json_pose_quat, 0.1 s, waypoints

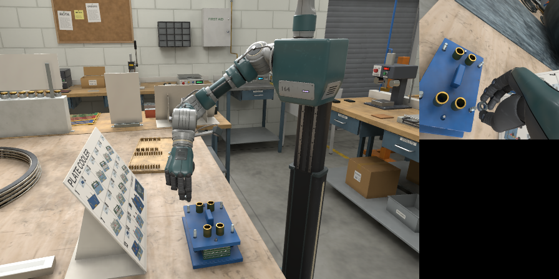R 550 -60 117, 1 -1 -100, 74 67 0, 9, tips 14 33 125, 24 60 126, 6 53 125, -10 41 61, -22 41 55. Base. Camera 1042 529 545, -67 -67 -32, -71 71 0
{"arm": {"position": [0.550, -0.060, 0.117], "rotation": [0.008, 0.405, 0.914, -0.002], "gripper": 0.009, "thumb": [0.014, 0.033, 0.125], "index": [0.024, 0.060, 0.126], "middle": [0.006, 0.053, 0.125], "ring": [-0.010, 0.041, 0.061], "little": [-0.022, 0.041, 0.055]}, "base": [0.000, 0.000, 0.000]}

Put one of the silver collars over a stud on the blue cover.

{"arm": {"position": [0.549, -0.060, 0.110], "gripper": 0.000, "thumb": [0.015, 0.038, 0.124], "index": [0.023, 0.055, 0.125], "middle": [0.006, 0.054, 0.125], "ring": [-0.010, 0.041, 0.060], "little": [-0.021, 0.041, 0.055]}}
